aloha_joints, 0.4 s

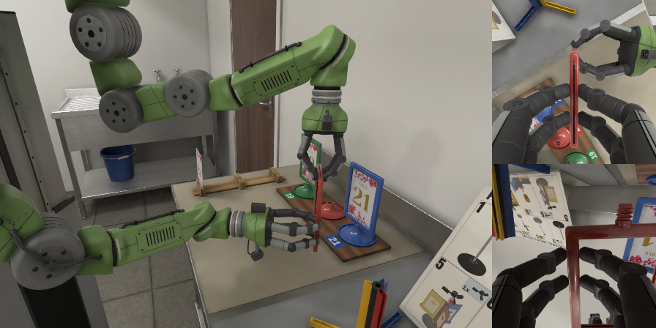R joints -53 1 13 68 66 62 168, 557 106 144, 100 2 1, -2 99 -10, 12, tips 18 -15 146, 18 13 147, -18 13 147, -18 -14 147. L joints 0 7 84 22 68 -149 64, 564 172 253, 0 -11 -99, -100 0 0, 3, tips 18 9 146, 18 -10 145, -18 -9 146, -18 10 146. Torso joints 810. Base. Camera 540 -463 541, -20 90 -40, 98 21 -2
[0.003, 0.126, 1.466, 0.386, 1.195, -2.609, 1.121, 0.02, 0.018, 0.009, 0.146, 0.018, -0.010, 0.145, -0.018, -0.009, 0.146, -0.018, 0.010, 0.146, -0.927, 0.010, 0.228, 1.190, 1.149, 1.078, 2.940, 0.09, 0.018, -0.015, 0.146, 0.018, 0.013, 0.147, -0.018, 0.013, 0.147, -0.018, -0.014, 0.147, 0.810, 0.000, 0.000, 0.000]

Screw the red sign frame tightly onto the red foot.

[0.038, 0.193, 1.418, 0.355, 1.153, -2.567, 1.170, 0.00, 0.018, -0.011, 0.135, 0.018, 0.019, 0.129, -0.018, 0.022, 0.127, -0.018, -0.019, 0.128, -0.986, -0.049, 0.243, 1.242, 1.149, 1.136, 2.905, 0.22, 0.018, -0.024, 0.146, 0.018, 0.024, 0.147, -0.018, 0.024, 0.147, -0.018, -0.024, 0.147, 0.810, 0.000, 0.000, 0.000]
